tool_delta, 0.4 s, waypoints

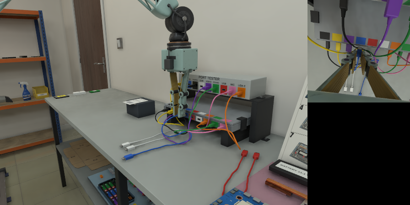R 93 245 811, -1 100 0, 59 0 -81, 15. Camera 343, -1 25 97, 100 4 0

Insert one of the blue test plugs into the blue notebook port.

R501500507500501500485
